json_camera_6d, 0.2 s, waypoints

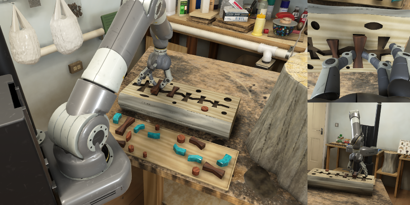R 23 -94 1272, -4 79 61, -90 -29 32, 11, tips 0 -18 175, 30 95 176, 0 16 177, -30 97 176. Base. Camera 794, 0 -82 -57
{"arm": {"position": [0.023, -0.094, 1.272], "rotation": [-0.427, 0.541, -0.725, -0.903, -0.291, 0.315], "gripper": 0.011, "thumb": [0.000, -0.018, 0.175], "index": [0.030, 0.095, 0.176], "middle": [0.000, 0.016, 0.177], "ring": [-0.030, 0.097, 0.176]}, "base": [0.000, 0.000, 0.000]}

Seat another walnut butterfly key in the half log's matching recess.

{"arm": {"position": [0.023, -0.089, 1.276], "rotation": [-0.427, 0.549, -0.718, -0.903, -0.293, 0.313], "gripper": 0.000, "thumb": [0.000, -0.011, 0.172], "index": [0.030, 0.095, 0.176], "middle": [0.000, 0.003, 0.172], "ring": [-0.030, 0.098, 0.175]}, "base": [0.000, 0.000, 0.001]}
